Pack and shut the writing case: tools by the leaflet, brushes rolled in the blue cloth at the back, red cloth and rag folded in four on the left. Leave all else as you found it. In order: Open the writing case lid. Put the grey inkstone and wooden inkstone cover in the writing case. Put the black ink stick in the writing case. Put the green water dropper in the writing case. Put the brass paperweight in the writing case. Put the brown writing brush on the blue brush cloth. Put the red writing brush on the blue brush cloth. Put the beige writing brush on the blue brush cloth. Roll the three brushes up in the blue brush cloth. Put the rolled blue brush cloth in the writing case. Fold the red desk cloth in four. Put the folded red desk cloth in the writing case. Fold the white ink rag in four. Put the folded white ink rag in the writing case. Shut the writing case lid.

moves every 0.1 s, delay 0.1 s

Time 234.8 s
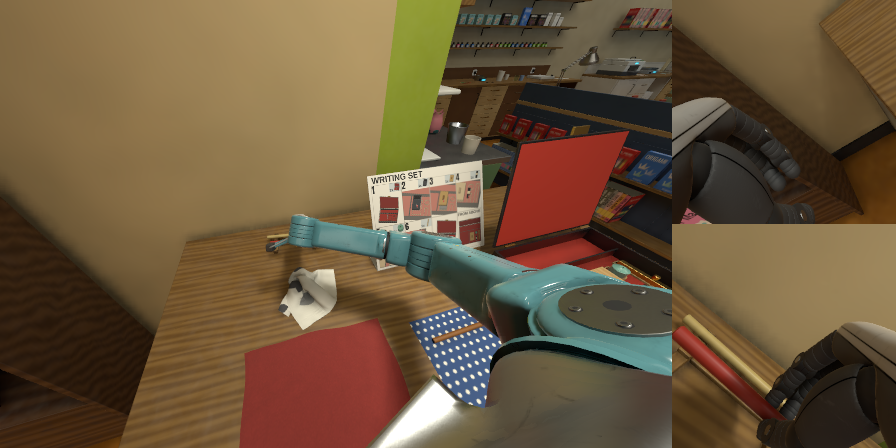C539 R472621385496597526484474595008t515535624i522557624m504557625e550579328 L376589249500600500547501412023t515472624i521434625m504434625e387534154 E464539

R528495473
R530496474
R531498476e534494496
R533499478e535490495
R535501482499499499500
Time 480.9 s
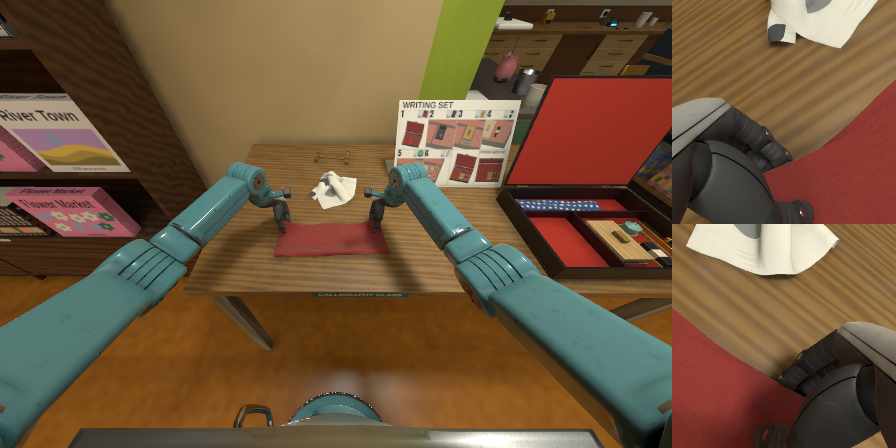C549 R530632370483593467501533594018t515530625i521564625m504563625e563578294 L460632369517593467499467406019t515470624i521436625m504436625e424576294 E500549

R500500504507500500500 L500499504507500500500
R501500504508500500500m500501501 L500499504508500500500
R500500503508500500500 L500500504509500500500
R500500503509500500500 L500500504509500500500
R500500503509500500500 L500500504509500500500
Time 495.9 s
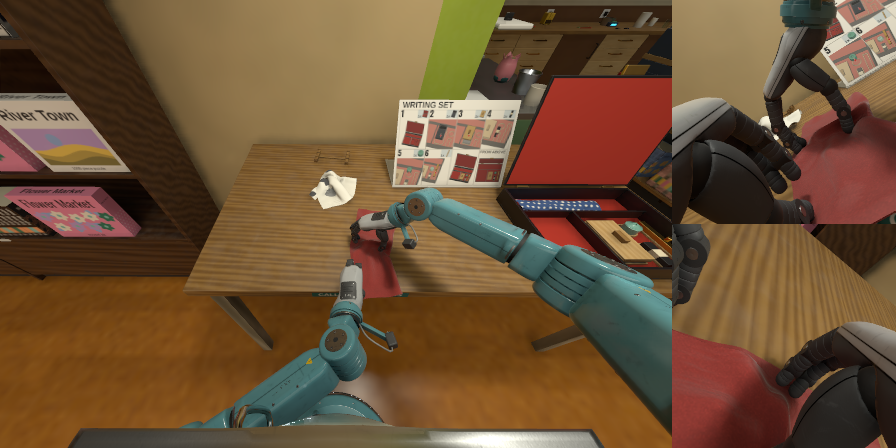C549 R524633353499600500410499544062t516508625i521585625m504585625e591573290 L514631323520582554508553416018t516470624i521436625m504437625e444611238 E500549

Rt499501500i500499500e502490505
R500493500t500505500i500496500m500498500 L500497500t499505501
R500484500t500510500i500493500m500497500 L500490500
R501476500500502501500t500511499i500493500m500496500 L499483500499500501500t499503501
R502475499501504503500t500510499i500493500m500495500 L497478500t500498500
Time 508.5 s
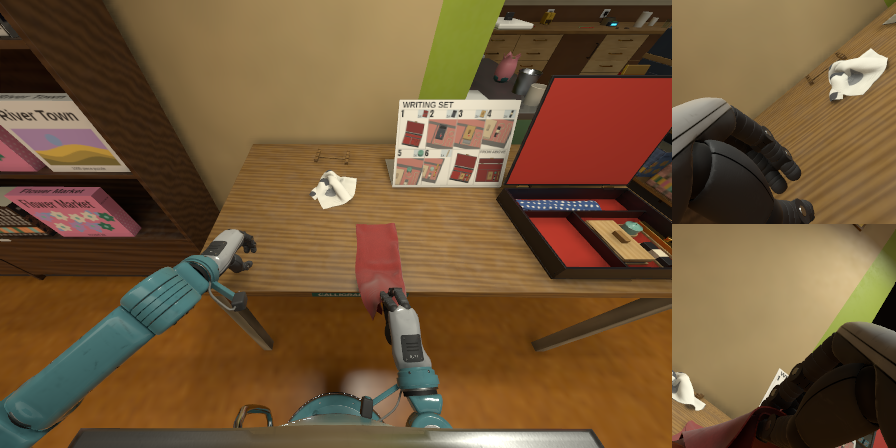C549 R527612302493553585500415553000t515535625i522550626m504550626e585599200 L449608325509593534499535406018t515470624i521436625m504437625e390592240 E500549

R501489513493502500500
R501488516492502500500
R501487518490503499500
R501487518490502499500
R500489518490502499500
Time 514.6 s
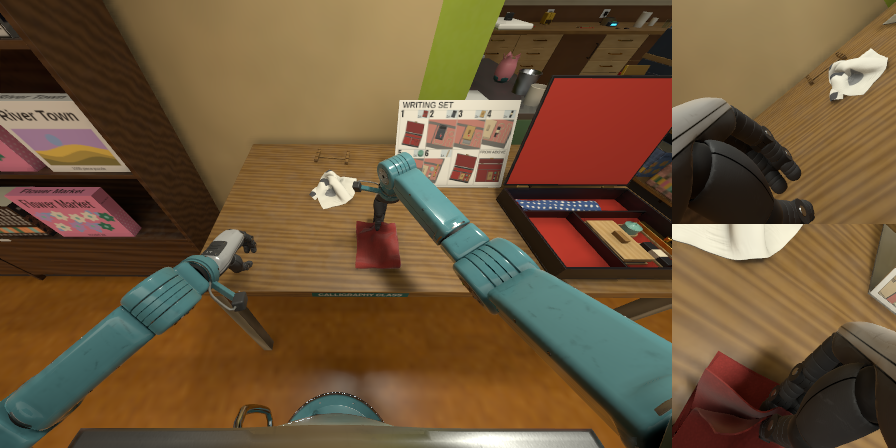C549 R532628367491593464522537590000t513537625i521549625m504549625e561575296 L449608325509593534499535406018t515470624i521436625m504437625e390592240 E500549

hold
hold
R500500500
hold
hold
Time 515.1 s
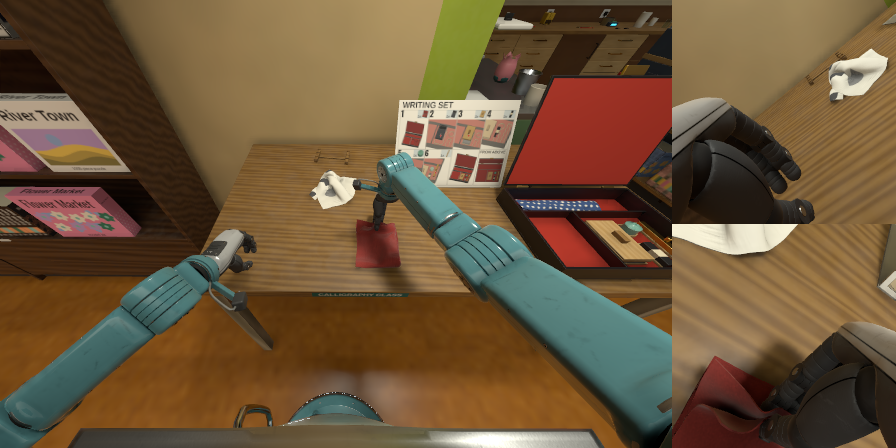C549 R532630369489591461523540588000t513537625i521549625m504549625e558572298 L449608325509593534499535406018t515470624i521436625m504437625e390592240 E500549

R500501501500499500500
R500501502501498499500
R499500502502498499500
R499500502503498500500
R500501502502498500500
hold
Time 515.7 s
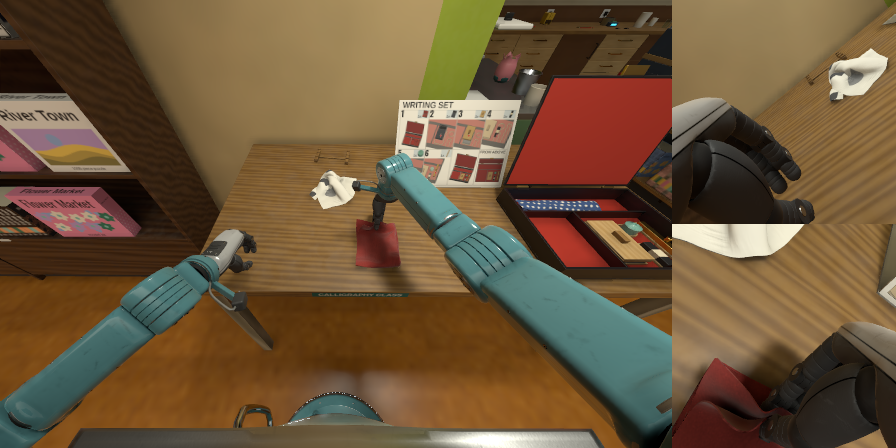C549 R532630370491592463521538590000t513537625i521549625m504549625e558572298 L449608325509593534499535406018t515470624i521436625m504437625e390592240 E500549

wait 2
Rt503514496i499492497
Rt502508497i499498499m500501499
Rt502500499i500508501m500509500
Rt502494499i500513501m500513500
Ri500515500m500512500
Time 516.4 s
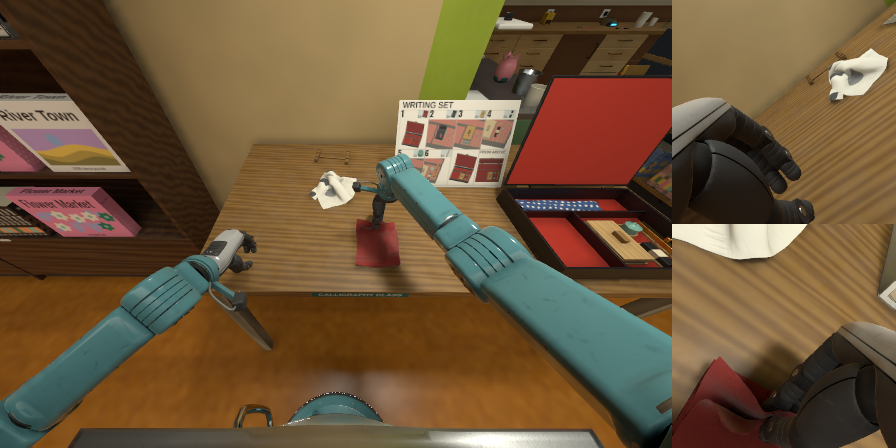C549 R532631370492593463520537591001t514536624i521551626m504554625e558572298 L449608325509593534499535406018t515470624i521436625m504437625e390592240 E500549

Rt501494500i500512499
Ri500506499m500502500
Rt500499500i500501500
hold
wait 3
R500500501503499499500
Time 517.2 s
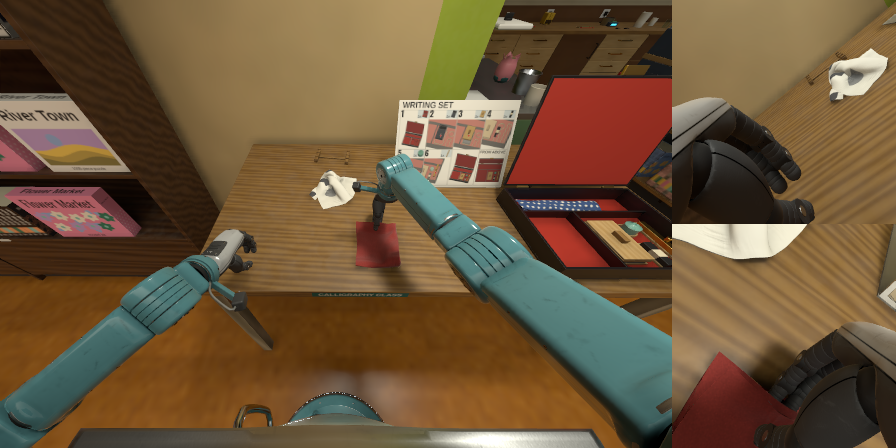C549 R532631370492593463520537590018t515530624i521563625m504563625e558572298 L449608325509593534499535406018t515470624i521436625m504437625e390592240 E500549

R500500501505498499500
R500500501508496499500
R499499502509495499500
R499500502510495499500
R499500502511495498500
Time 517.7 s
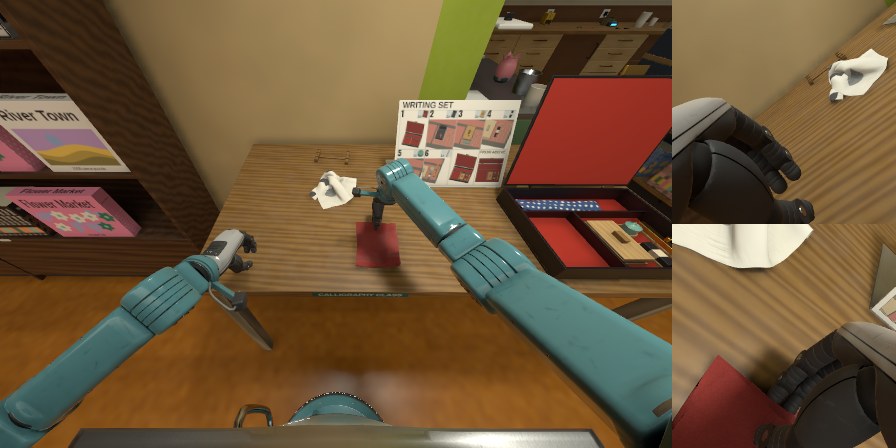C549 R532630371495596473516528595018t515530624i521563625m504563625e562577295 L449608325509593534499535406018t515470624i521436625m504437625e390592240 E500549

R498500502512494498500
R498499502512494499500
R498499502511494501500
R497499502510493502500
R496500502511493502500
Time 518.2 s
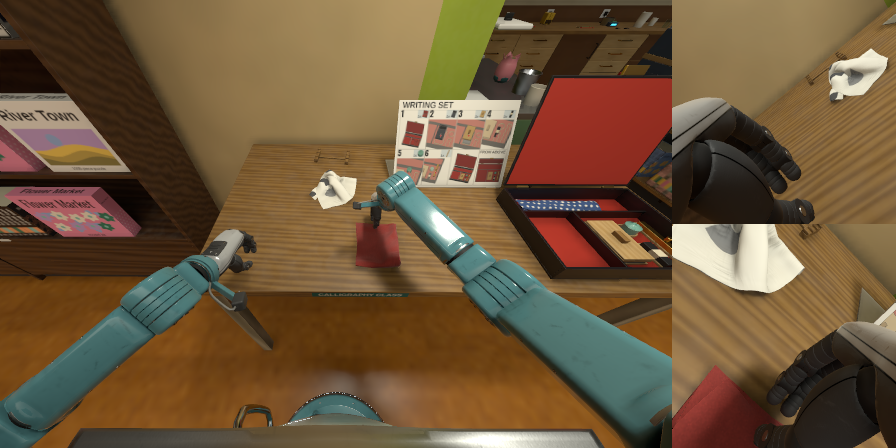C549 R531630373498600493506507600018t515530624i521563625m504563625e568584289 L449608325509593534499535406018t515470624i521436625m504437625e390592240 E500549

R494500502511493502500
R493499502511493502500
R492499503511493502500
R490500504510493503500
R489500505509492504500
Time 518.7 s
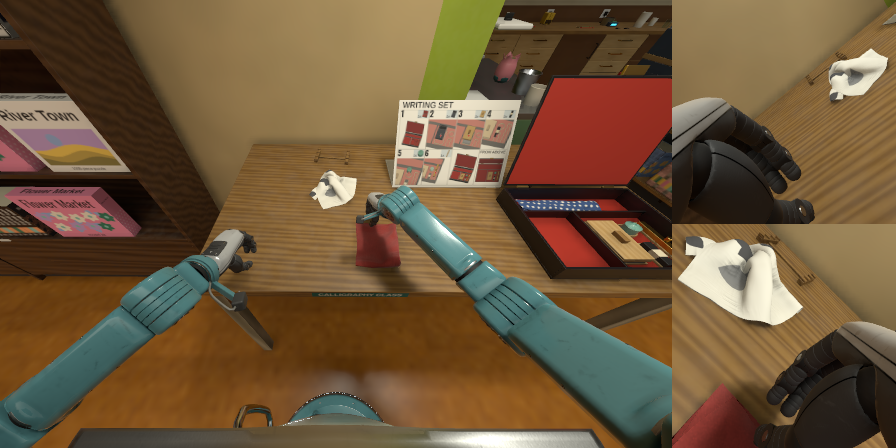C549 R528630375495599513493487599018t515530624i521563625m504563625e572589284 L449608325509593534499535406018t515470624i521436625m504437625e390592240 E500549

R488499506509492504500
R489497505508492504500
R493486499508495504500
R499476492508500505500
R502476486509503505500
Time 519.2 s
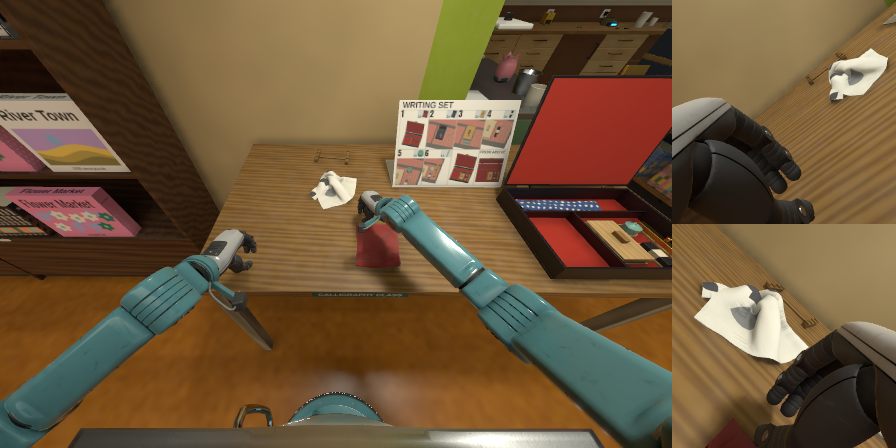C549 R522627378486595527482471594018t515530624i521563625m504563625e574590281 L449608325509593534499535406018t515470624i521436625m504437625e390592240 E500549

R504482481510503504500
R507489475510504503500e514517470
R511494470510505503500
R513497467510505503500
R513499467509504503500
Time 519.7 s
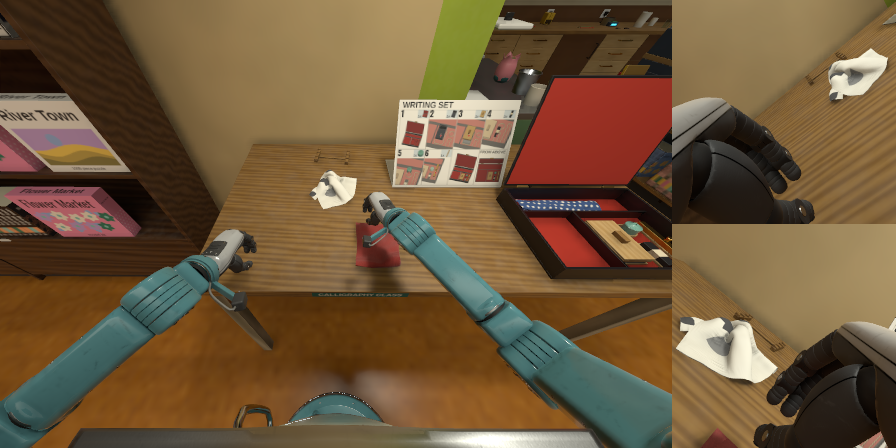C549 R525618367481588545491453588018t515530624i521563625m504563625e581599267 L449608325509593534499535406018t515470624i521436625m504437625e390592240 E500549

R513500470507503502500
R512500474505503501500
R509500479504502501500
R507501485503502501500
R504501492
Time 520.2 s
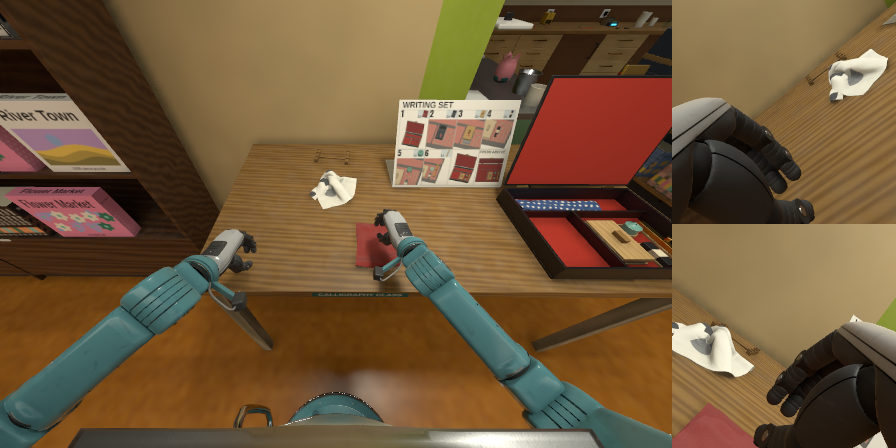C549 R531617352481581556497443582018t515530624i521563625m504563625e585605248 L449608325509593534499535406018t515470624i521436625m504437625e390592240 E500549

hold
hold
R500501500
hold
R500503498501500500500
R499506496502500500500
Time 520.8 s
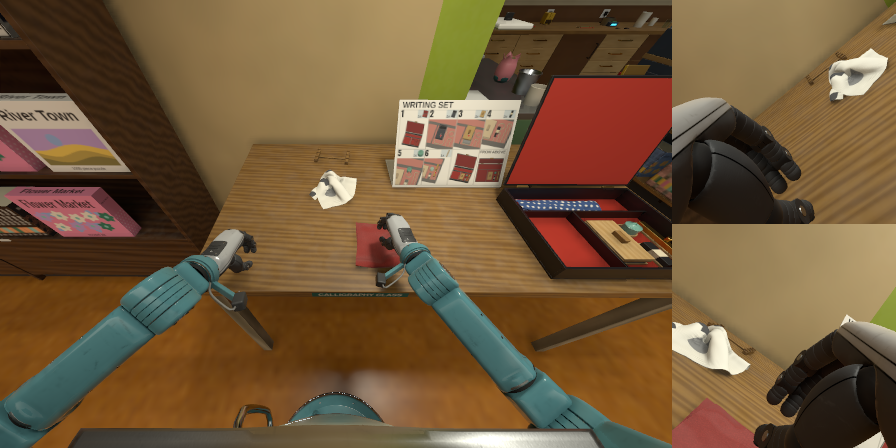C549 R532617350481580557498441581018t515530624i521563625m504563625e585605245 L449608325509593534499535406018t515470624i521436625m504437625e390592240 E500549

R499509495502501500500
R499510495503501500500
R500512495503501500500
R500513496503502500500e491504488
R499513496503502500500e489504489
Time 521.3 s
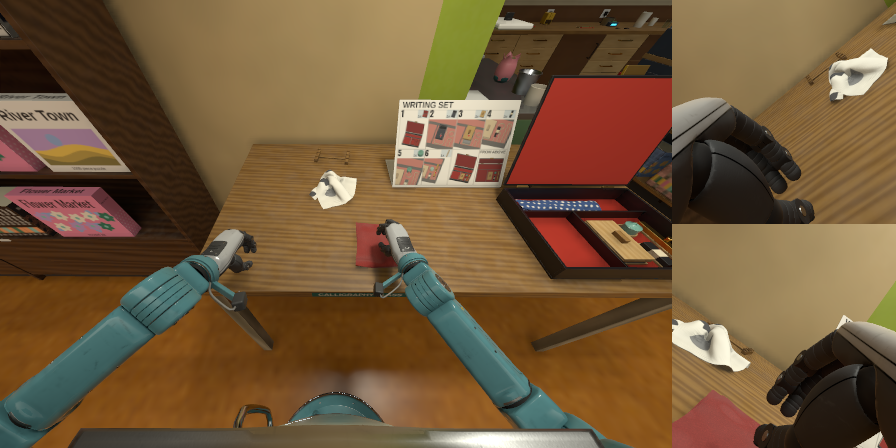C549 R532622348482577561499438578018t515530624i521563625m504563625e581607239 L449608325509593534499535406018t515470624i521436625m504437625e390592240 E500549

R499514497502501500500e488504489
R500513498502500500500
R501513499
R500510499501500500500
R500507499
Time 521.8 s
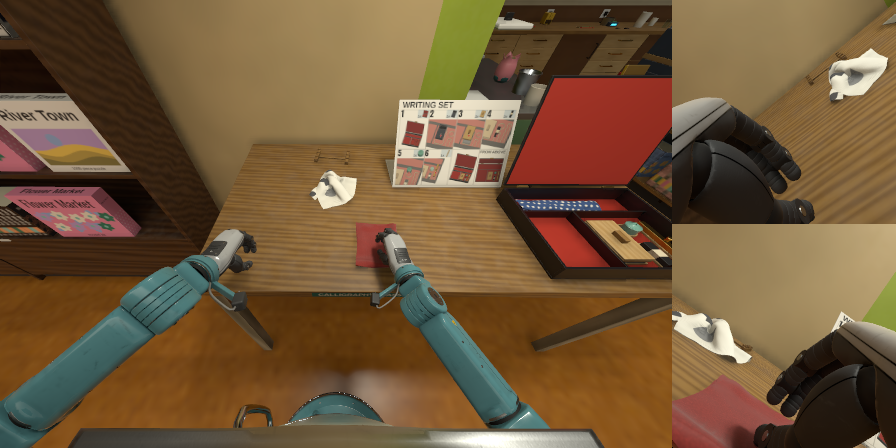C549 R532629347483575564500435576018t515530624i521563625m504563625e576609234 L449608325509593534499535406018t515470624i521436625m504437625e390592240 E500549

R499504499
hold
hold
hold
R500500498t500499501
R501500494
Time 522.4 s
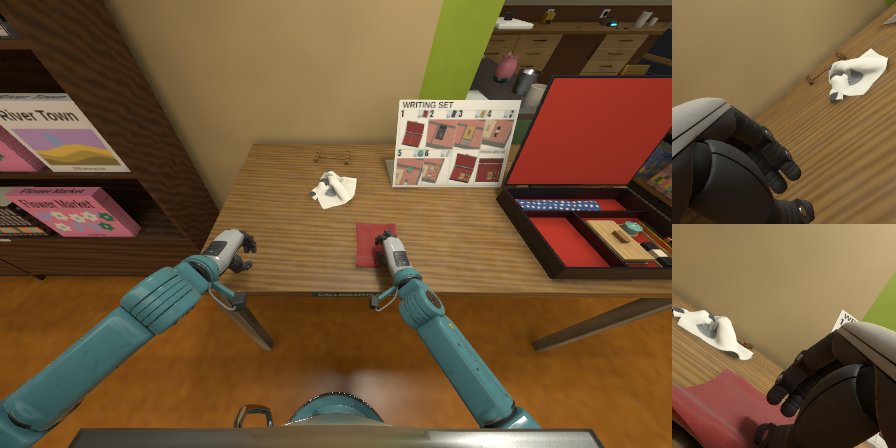C549 R532631346483575565501435576017t515531624i521563625m504563625e574609233 L449608325509593534499535406018t515470624i521436625m504437625e390592240 E500549

R501500491
R501501489
R500501488
R500500487t500498500
R500500487
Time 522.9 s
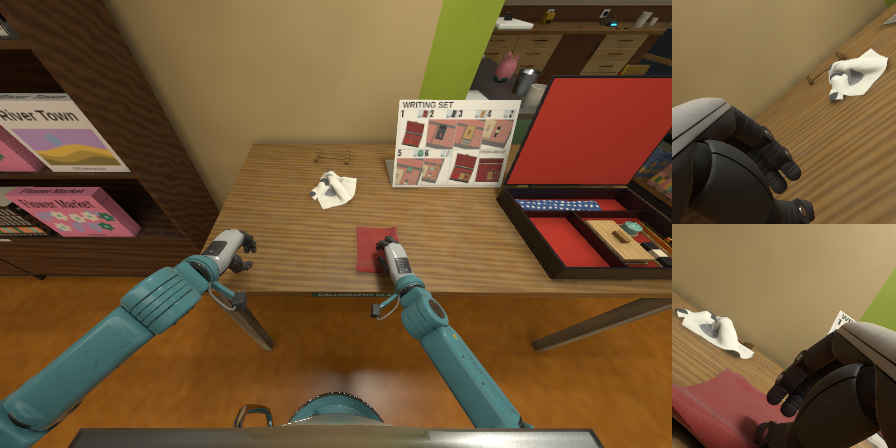C549 R532631341483575564501435576016t515532624i521563625m504563625e574609228 L449608325509593534499535406018t515470624i521436625m504437625e390592240 E500549

R501500487t500497500
R501500487
R500501486
R500501487
R500500487
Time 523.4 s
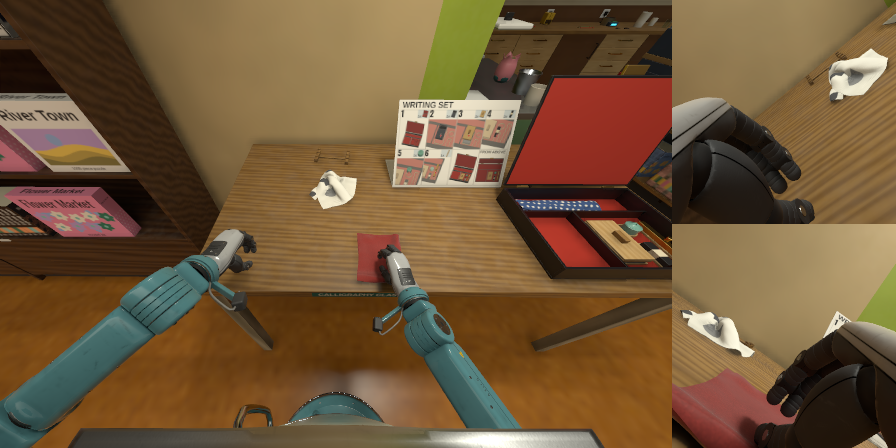C549 R532631334483575565501435576017t515531624i521563625m504563625e574609221 L449608325509593534499535406018t515470624i521436625m504437625e390592240 E500549

R500500487e500497487
R501500487t499497501e500497487
R501501487e499497486
R500501487e498497486
R500501488e498497487
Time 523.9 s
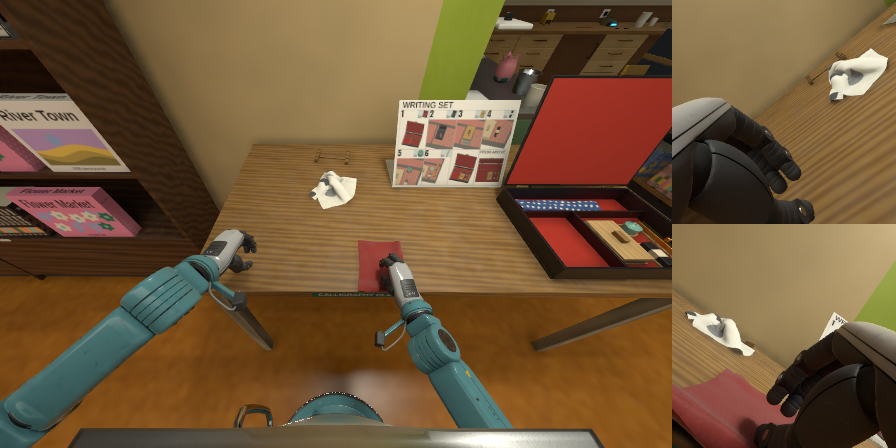C549 R533631327483574565501435576017t515531624i521563625m504563625e574607214 L449608325509593534499535406018t515470624i521436625m504437625e390592240 E500549

R500500489t500497501e498497488
R500500491t500496501e498497490
R500501493e498498492
R500501496e499499496
Re499500498
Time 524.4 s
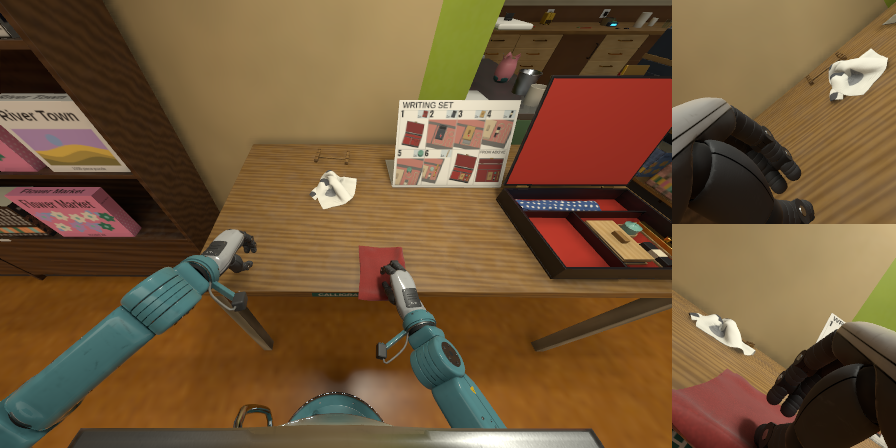C549 R533631322483574565501435576017t515531625i521563625m504563625e573606208 L449608325509593534499535406018t515470624i521436625m504437625e390592240 E500549

hold
hold
R500496500501500500500
R500492500t500496500
R500488498502500500500
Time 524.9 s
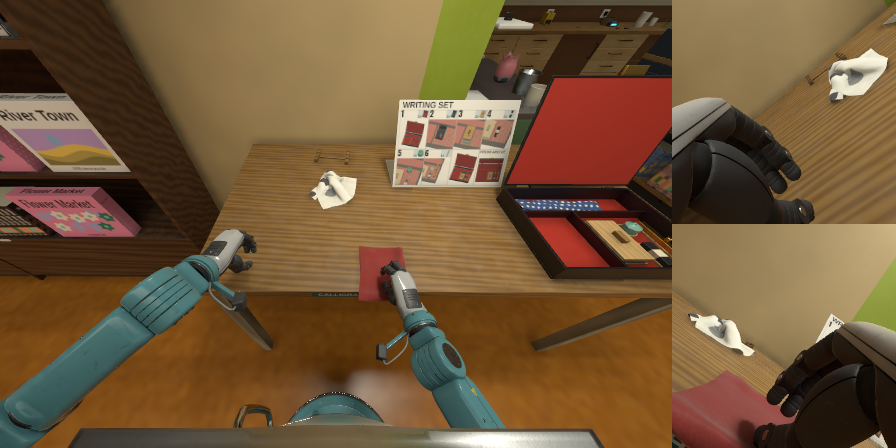C549 R533630322483574565501434575019t515529625i521563625m504563625e573606207 L449608325509593534499535406018t515470624i521436625m504437625e390592240 E500549

R500486496502500500500t500501500
R500487491503500500500t500502500e501496490
R500490486503500500500t500503500e497494483
R501493483503500500500e495492479
R501495482504500500500e493491478
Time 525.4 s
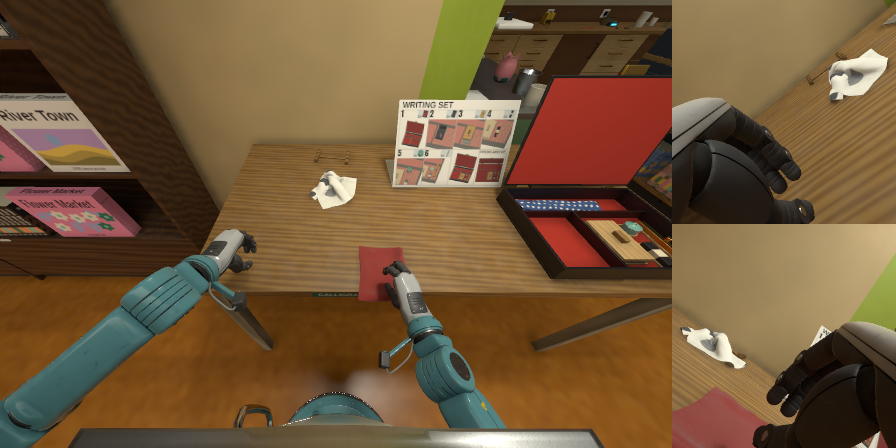C549 R533624317483571568501431572018t515530625i521563625m504563625e573604203 L449608325509593534499535406018t515470624i521436625m504437625e390592240 E500549

R501497483505500500500e485490476
R500500484505500500500e478490476
R500506485504500500500e506493489
R500508487505500500500e532496503
R501508490507500500500e536498511
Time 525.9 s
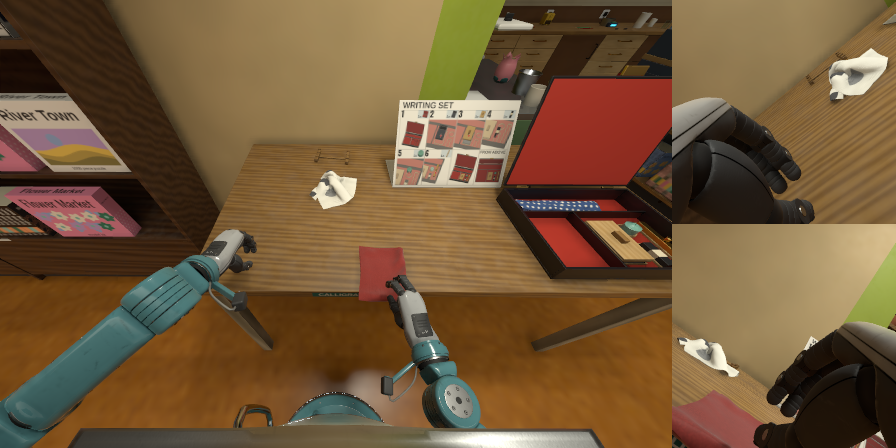C549 R533624309483566573500426567018t515530625i521563625m504563625e570599193 L449608325509593534499535406018t515470624i521436625m504437625e390592240 E500549

R500510491507500500500
R499510492505500500500
R500508494504500500500
R500506497
R500503499
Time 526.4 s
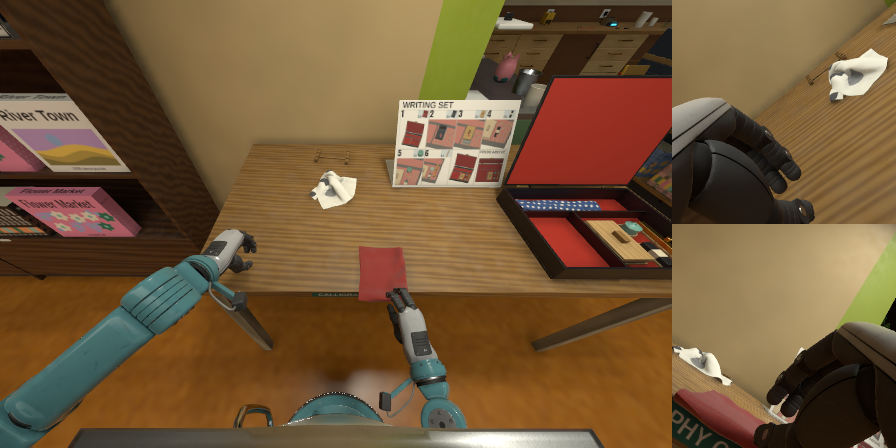C549 R533628305484558580500419559018t515530625i521563625m504563625e583599198 L449608325509593534499535406018t515470624i521436625m504437625e390592240 E500549

hold
hold
Rt500496500i500504500m500504501
Rt500491500i500509500m500509501
Ri500508500m500508500
hold
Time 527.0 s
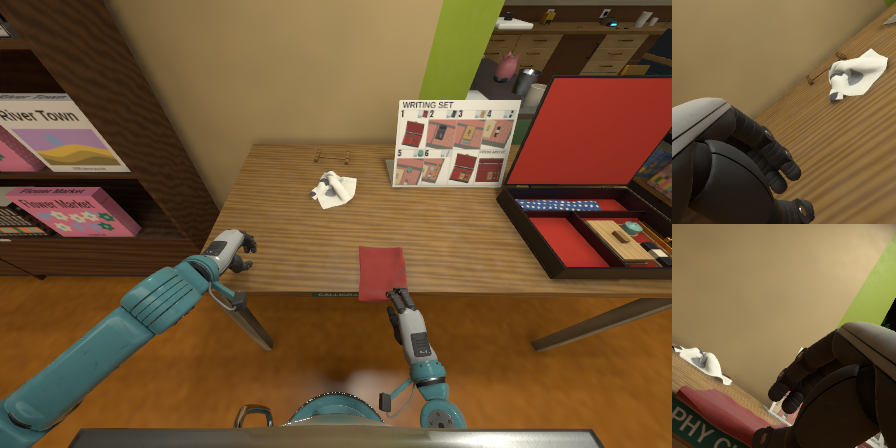C549 R533628305484558580500419559029t515525625i521569625m504569626e584599198 L449608325509593534499535406018t515470624i521436625m504437625e390592240 E500549

hold
hold
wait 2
R500502500502500500500
R499505500503501500500
R499508500504501500500
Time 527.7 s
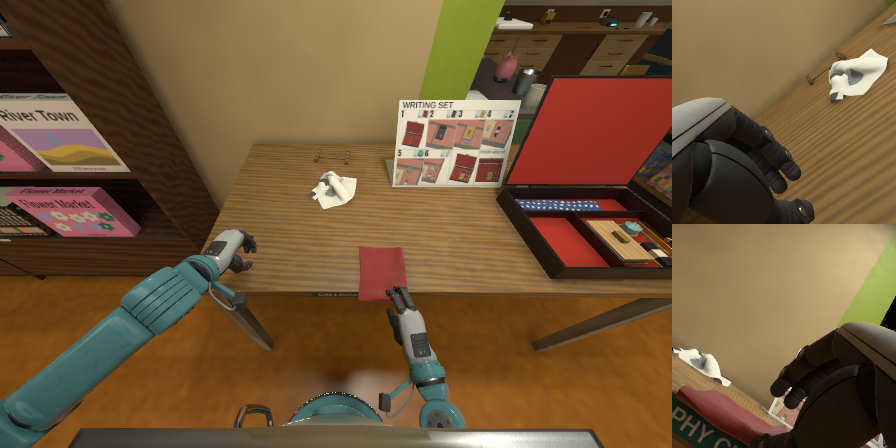C549 R533629305484557581500418558035t515522625i521572625m504572625e584599199 L449608325509593534499535406018t515470624i521436625m504437625e390592240 E500549

R499508501504501499500
R499508502505501499500
R499508503505501499500
R499507503505501499500
R499506504506502499500
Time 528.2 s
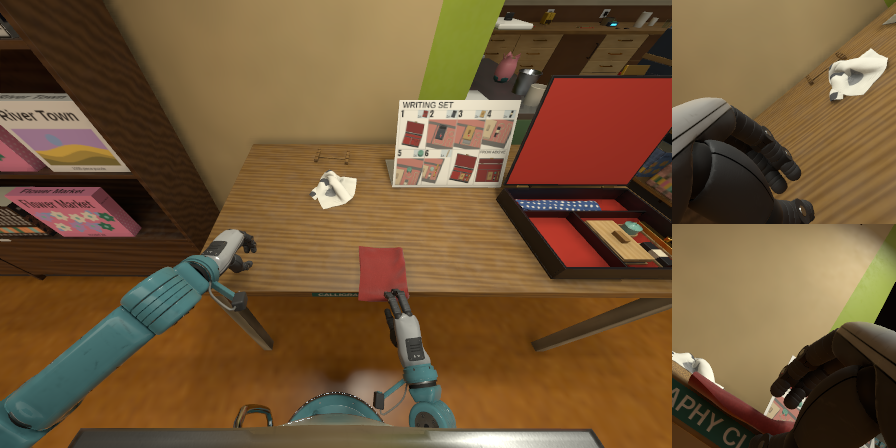C549 R533633306486550586500414550035t515522625i521572625m504572625e585601204 L449608325509593534499535406018t515470624i521436625m504437625e390592240 E500549

R499506504506502499500
R500505506505502499500
R499504509505502499500
R499504512505502499500
R499503513505502499500
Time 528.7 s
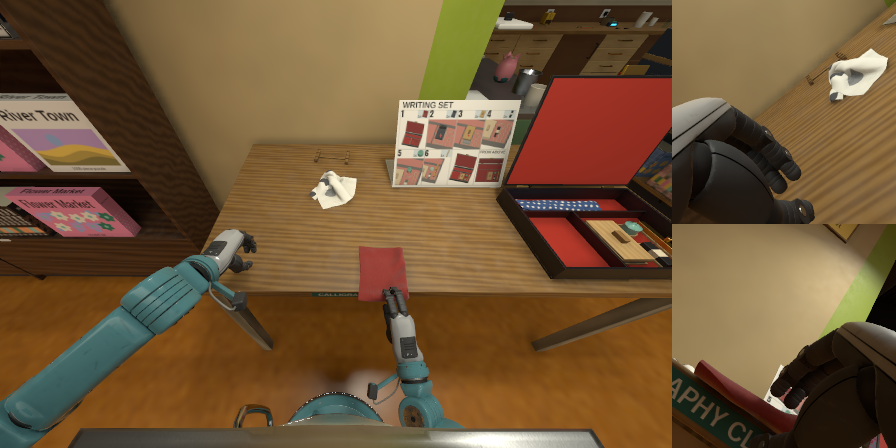C549 R532635310490541591501409541035t515522625i521572625m504572625e582604210 L449608325509593534499535406018t515470624i521436625m504437625e390592240 E500549

R499502513504503499500
R499498509503502499500
R500494505
R500493502
R500493500
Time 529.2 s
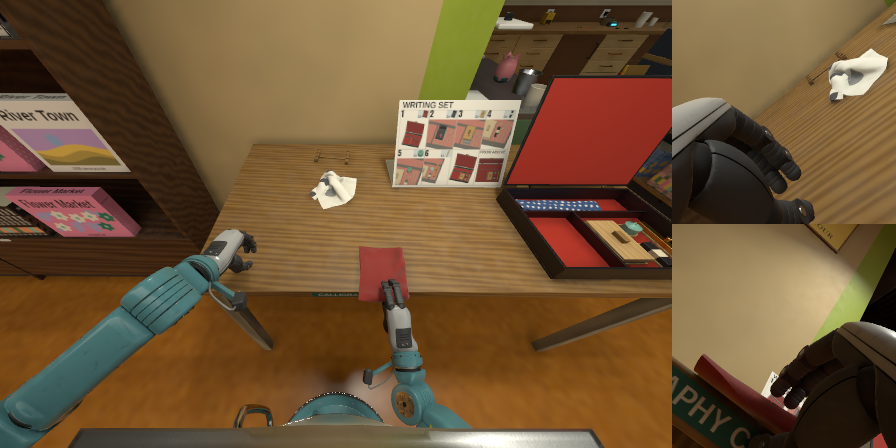C549 R532634315493536593500407536035t515522625i521572625m504572625e579606215 L449608325509593534499535406018t515470624i521436625m504437625e390592240 E500549

hold
hold
hold
Rt500506500i500495500m500495500
R500501500
R500502500t500506500i500495500m500495500
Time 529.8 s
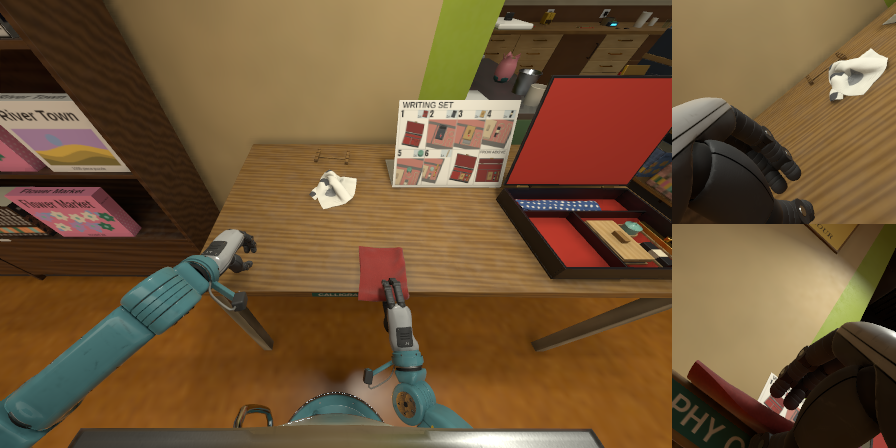C549 R532633315493536593500407536030t515524625i521570626m504569625e579606214 L449608325509593534499535406018t515470624i521436625m504437625e390592240 E500549

R500502499t500505500i500495500m500495500
R500502499t500505500i500495500m500495500
R500502499t500505500i500495500m500495500
R500502499t500505500i500494500m500495500
R500502499t500505500i500494500m500495500
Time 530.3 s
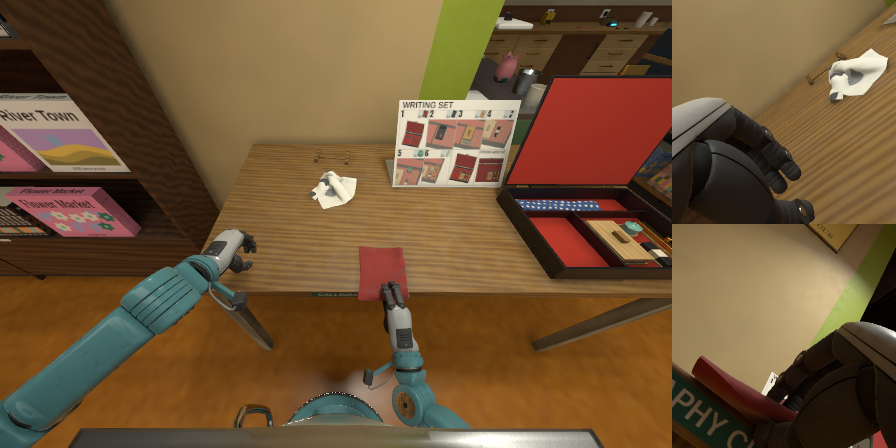C549 R532634314493536593500407536015t515532625i521562626m504562625e579606214 L449608325509593534499535406018t515470624i521436625m504437625e390592240 E500549

R500502499t500505500i500494500m500495500
R500502499t500506500i500494500m500495500
R500502499t500506500i500494500m500495500e496500497
R500502499t500506499i500494499m500495500e496501497
Rt500508499i500493498m500494499e498501499
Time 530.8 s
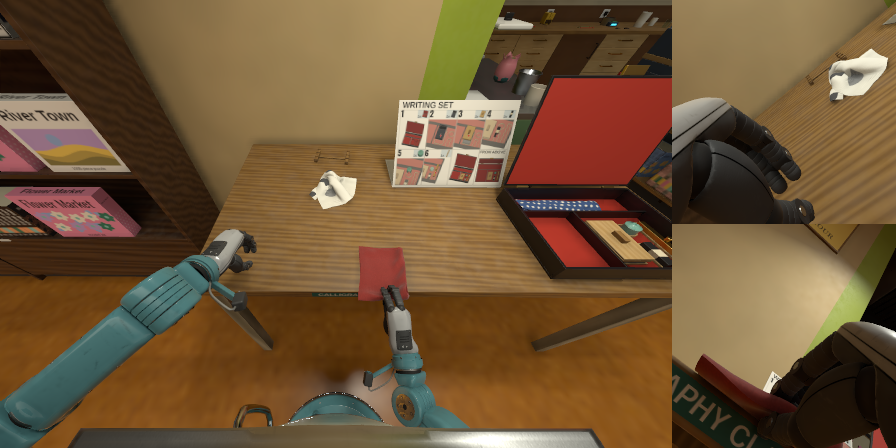C549 R532635314493536593500407536002t515538625i521554626m504555626e579606214 L449608325509593534499535406018t515470624i521436625m504437625e390592240 E500549

R500501500t500505499i500493498m500494499
Rt500504499i499497499m500493499
Rt500507498i499496499m500497499
Rt500513496i499493497m500496497
Rt501518494i499489496m501494496
Rt501520493i499488495
hold
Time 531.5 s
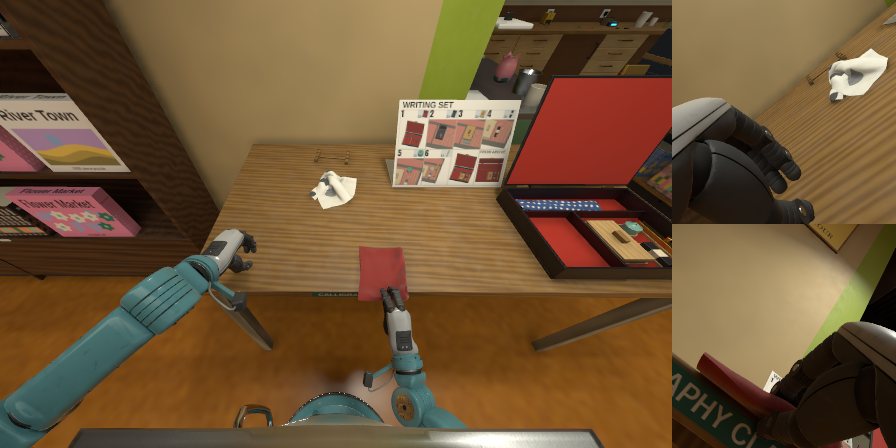C549 R532635313493536593500407536001t515538626i522553626m504553626e578606214 L449608325509593534499535406018t515470624i521436625m504437625e390592240 E500549

hold
R500497500499501500500i498489496
R500494501497501500500
R500491502495501500500
R500489503494501499500
R500488504494501499500
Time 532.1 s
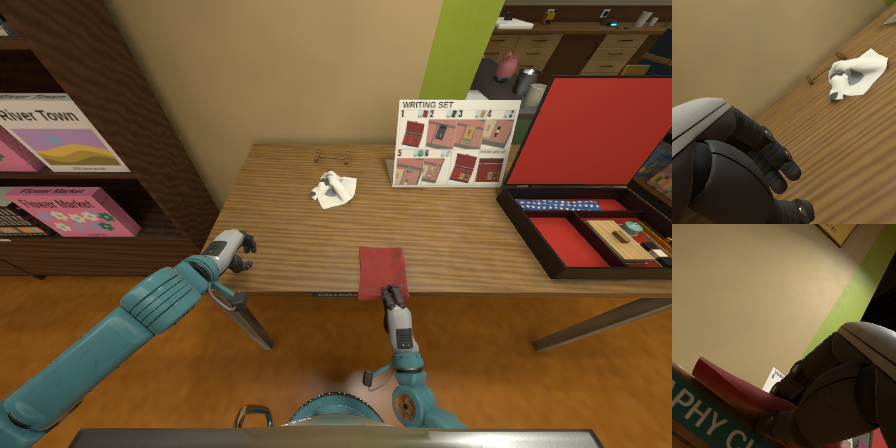C549 R532633314494540592501408540000t516537626i522552626m505553626e578606211 L449608325509593534499535406018t515470624i521436625m504437625e390592240 E500549

R499487503494501500500
R500487503493501500500
R500488502494501499500
R500490502496501499500
R500493502497500500500
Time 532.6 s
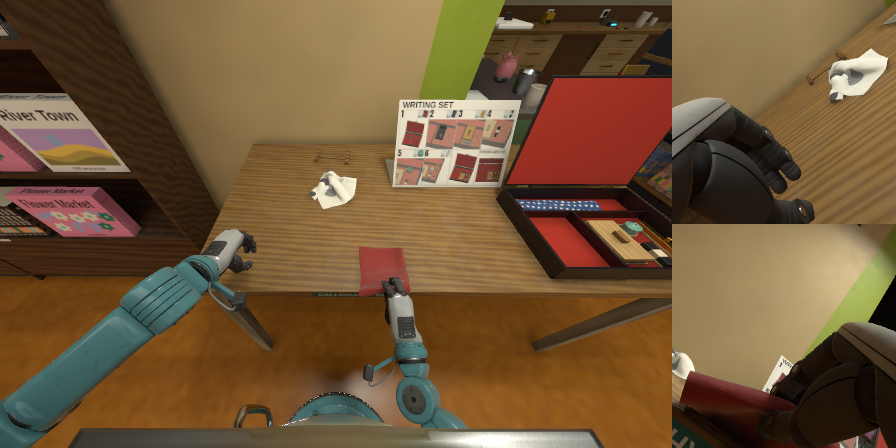C549 R532627315497550586500414550000t516537626i522552626m505553626e575604205 L449608325509593534499535406018t515470624i521436625m504437625e390592240 E500549

R500496501
hold
hold
hold
R500495503498501500500
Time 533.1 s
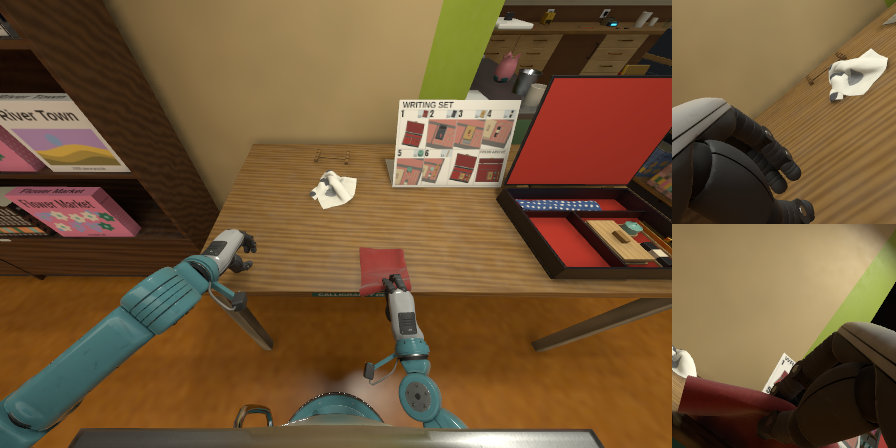C549 R532625316497553585500415553000t516537626i522552626m505553626e573604203 L449608325509593534499535406018t515470624i521436625m504437625e390592240 E500549

R500489506495501499500e484499493
R499484509493501499500e477499492
R499481510493501499500e470500493
R500479511493501500500e470501497
R501477513493501499500e490505510
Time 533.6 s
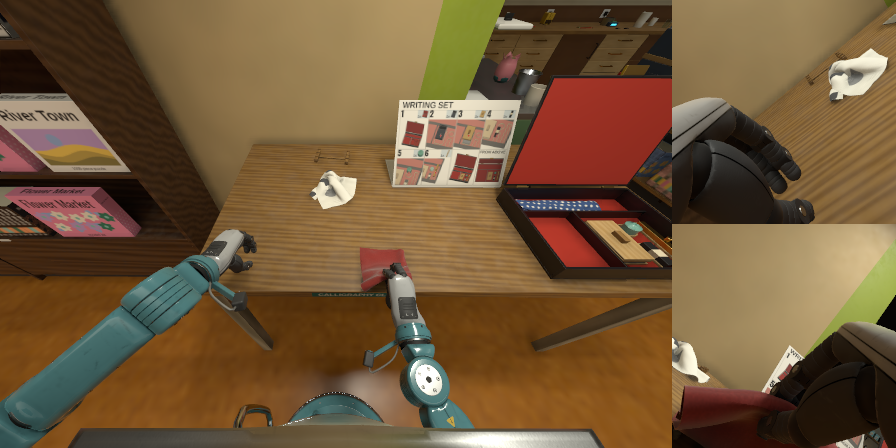C549 R532618319499561579501421561000t516537626i522552626m505553626e563604200 L449608325509593534499535406018t515470624i521436625m504437625e390592240 E500549

R500476515493501499500e516509526
R499479515491501499500e529511538
R499480515490500499500e528510544
R499480516491500499500e519508544
R500480518492500500500e513505545
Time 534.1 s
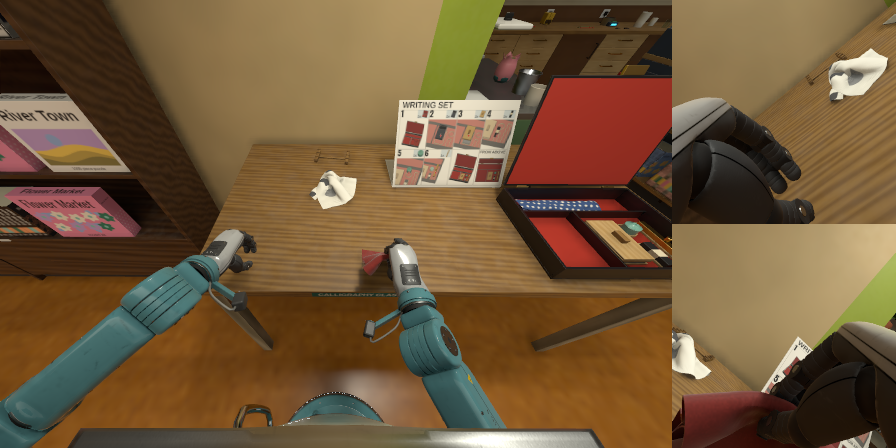C549 R532607327501572569501431572000t516537626i522552626m505553626e569608214 L449608325509593534499535406018t515470624i521436625m504437625e390592240 E500549

R500480518492500501500e511502546
R501480519492500500500e505501545
R501481519492500500500e498499543
R500481519493500500500e498496544
R500480519493500500500e502492546
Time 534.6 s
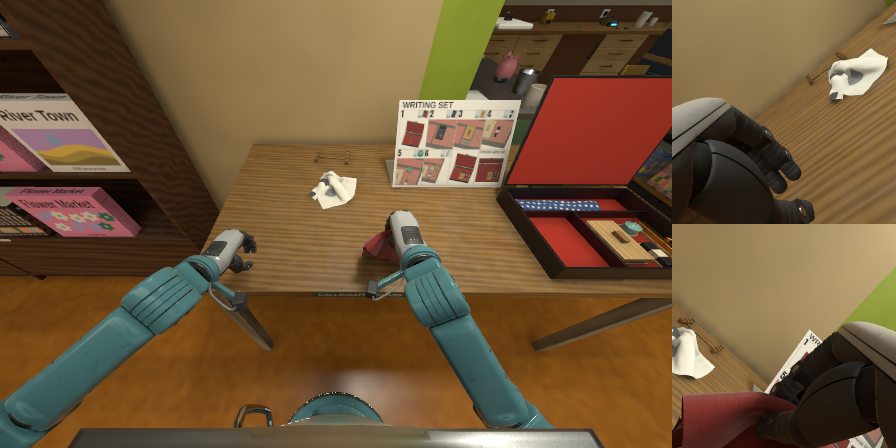C549 R532597336501581558501442581000t516537626i522552626m505553626e573609238 L449608325509593534499535406018t515470624i521436625m504437625e390592240 E500549

R501480519492500500500e500490546
R502480519491500500500e499486545
R501480518491500500500e501483545
R501479518491500500500e499481542
R501481517492500500500e499480538
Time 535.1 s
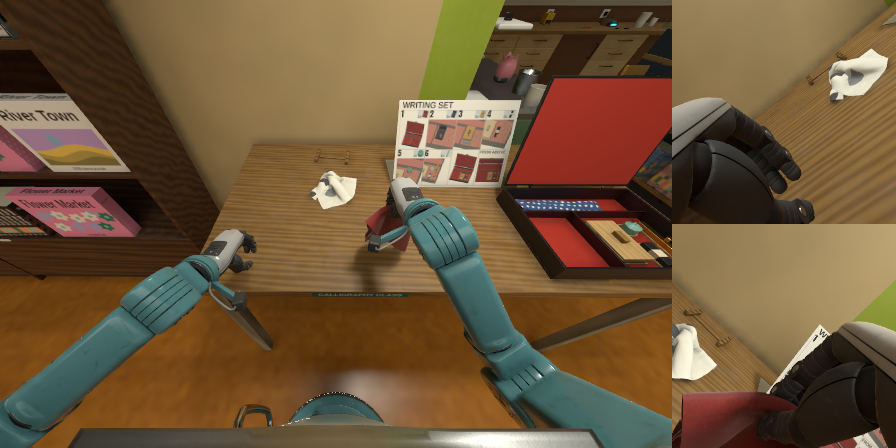C549 R533587346501589545501455589000t515537626i522552626m505553626e573603262 L449608325509593534499535406018t515470624i521436625m504437625e390592240 E500549

R501482515493500500500e502479534
R502486512494500500500e502482527
R502489510495500501500e498486518
R501493506 L500500500
R500497502499500500500
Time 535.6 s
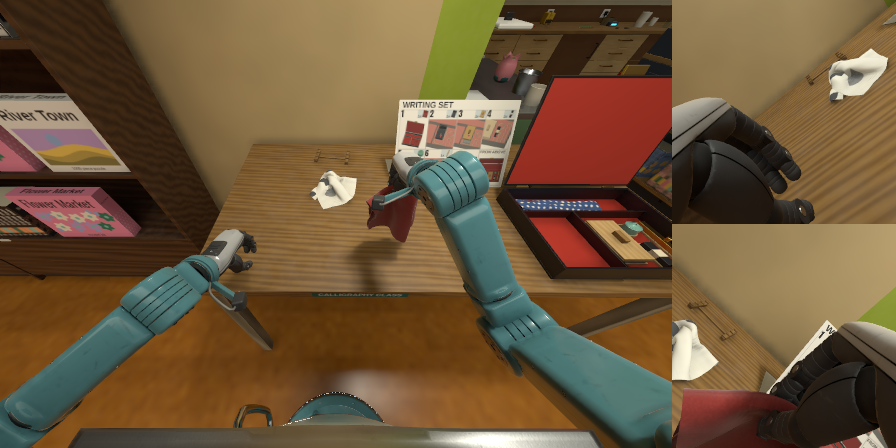C549 R533579352500594535501465594000t515537626i522552626m505553626e573594278 L449608325509593534499535406018t515470624i521436625m504437625e390592240 E500549

hold
hold
hold
B500498500
B501491500
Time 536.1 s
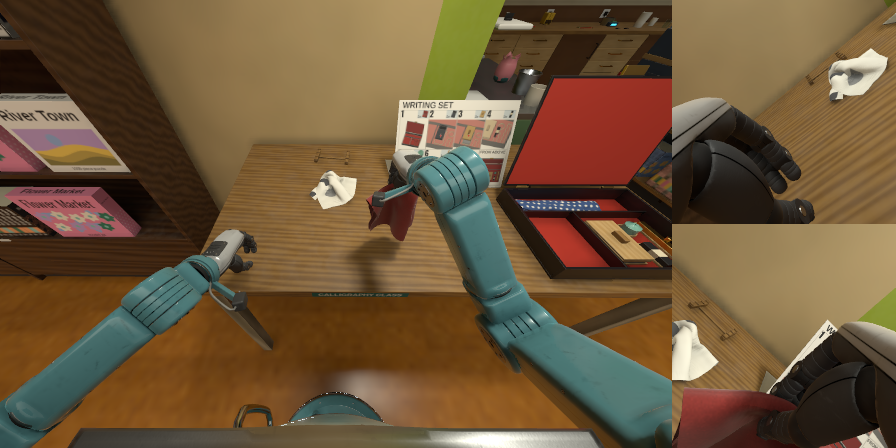C549 R534579352500594534501466594000t515537626i522552626m505553626e573593279 L449609325509593534499535406018t515470624i521436625m504437625e390592240 E500549

B502481500
R502500500 B503470500
B504460500
B505452501
B506445501
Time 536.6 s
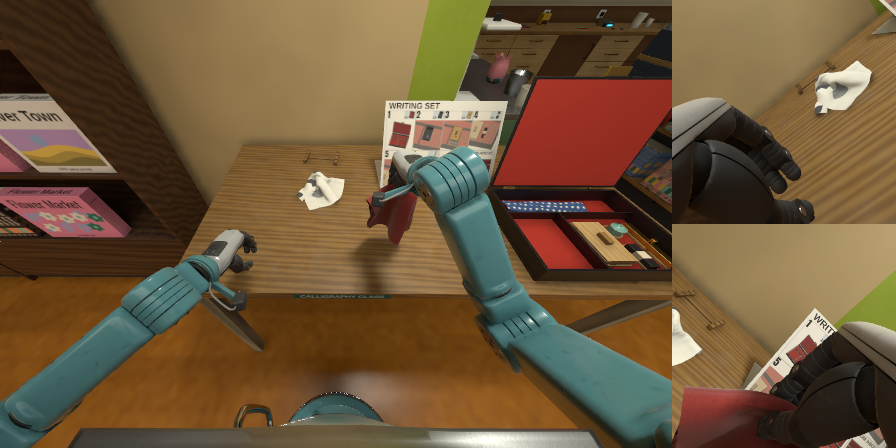C549 R534579352501594534501466594000t515537626i522552626m505553626e570593279 L449609325509593534499535406018t515470624i521436625m504437625e388592240 E500549

B507440500
B507436500
B507434501
B507435501
B507437500
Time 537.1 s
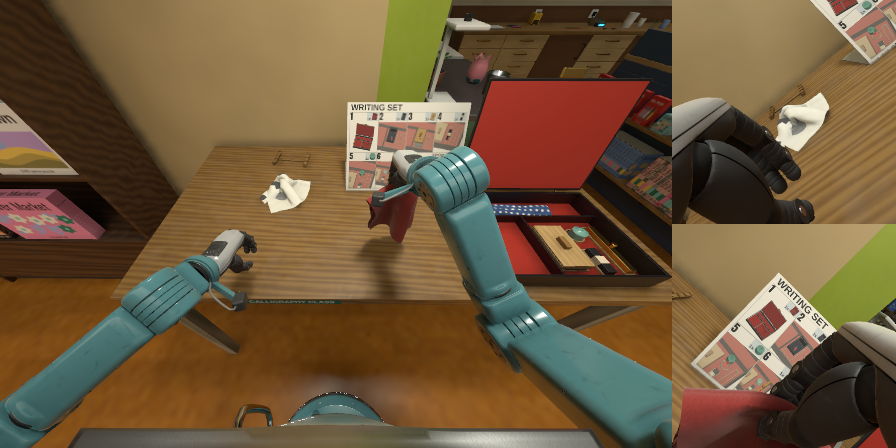C549 R533579352500594534501466594000t515537626i522552626m505553626e569593278 L449609325509593534499535406018t515470624i521436625m504437625e386592239 E500549

B506440500
B506445500
B505452500
B504461500
B503470501
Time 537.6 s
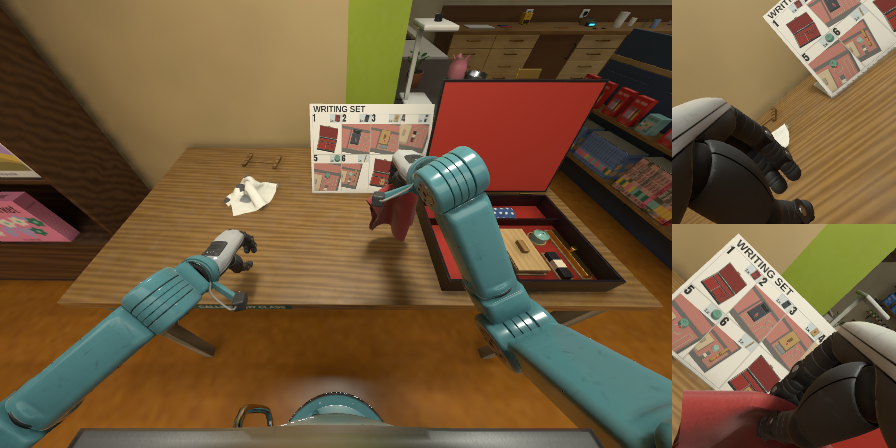C549 R533579352500594534501466594000t515537626i522552626m505553626e570593278 L449609325509593534499535406018t515470624i521436625m504437625e387592239 E500549

B502480501
B501491500
hold
hold
hold
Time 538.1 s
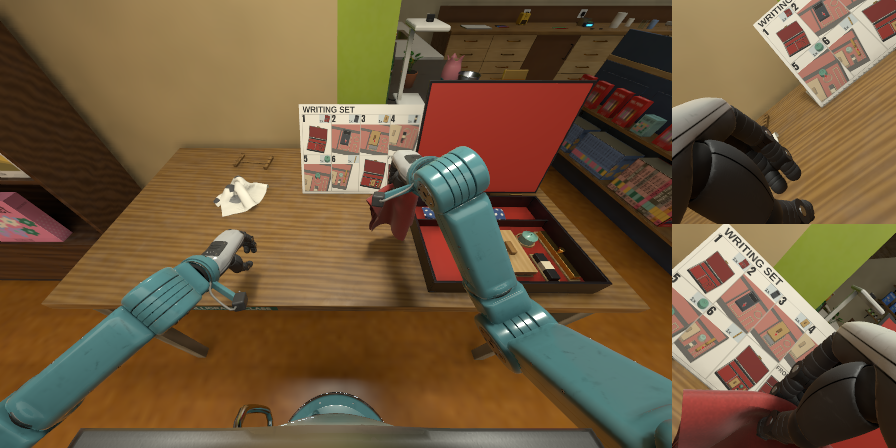C549 R533579352500594534501466594000t515537626i522552626m505553626e573593279 L449609325509593534499535406018t515470624i521436625m504437625e390592240 E500549

hold
hold
hold
hold
hold
